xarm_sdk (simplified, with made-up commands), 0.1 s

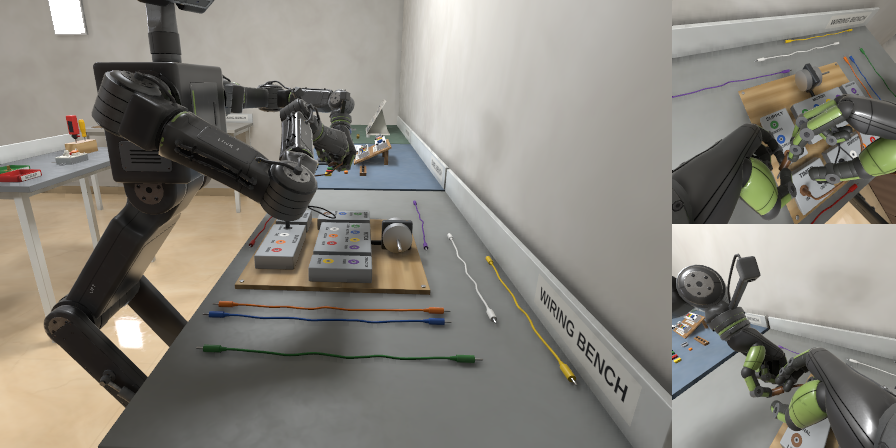R 363 224 200, -17 67 -72, 96 29 4, 20, tips 15 28 124, 24 65 125, 6 62 124, -10 40 66, -21 39 60. L 360 249 163, -59 -50 -63, -79 20 57, 2, tips 19 -35 106, 19 -58 108, 7 -45 63, -10 -43 56, -22 -42 51. Base. Camera 459 -950 407, -6 94 -33, 100 7 0
right.set_servo_cartesian([363.1, 223.7, 199.8, 176.5, -43.8, 109.3])
right.set_gripper_position(180)
right.move_thumb(14.8, 28.4, 124.2)
right.move_index(23.8, 65.3, 125.4)
right.move_middle(6.4, 62.0, 123.8)
right.move_ring(-9.6, 40.1, 65.7)
right.move_little(-21.2, 39.2, 59.8)
left.set_servo_cartesian([360.2, 249.2, 163.4, 137.9, -31.2, -79.2])
left.set_gripper_position(15)
left.move_thumb(19.2, -34.9, 106.0)
left.move_index(18.9, -58.3, 107.8)
left.move_middle(6.6, -44.8, 63.0)
left.move_ring(-10.2, -42.7, 56.4)
left.move_little(-21.9, -41.5, 51.5)
base.move(0.0, 0.0, 0.0)

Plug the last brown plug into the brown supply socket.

right.set_servo_cartesian([363.7, 222.3, 195.7, 176.7, -43.8, 109.3])
right.set_gripper_position(196)
right.move_thumb(14.7, 28.4, 124.2)
right.move_index(24.5, 65.9, 125.6)
right.move_middle(6.6, 65.6, 125.4)
right.move_ring(-9.7, 40.2, 65.0)
right.move_little(-20.7, 39.3, 59.2)
left.set_servo_cartesian([352.0, 243.2, 167.2, 136.1, -33.4, -79.5])
left.set_gripper_position(0)
left.move_thumb(18.0, -39.3, 104.0)
left.move_index(19.9, -51.3, 104.3)
left.move_middle(6.6, -44.3, 63.3)
left.move_ring(-10.6, -42.3, 56.0)
left.move_little(-21.5, -41.5, 51.4)
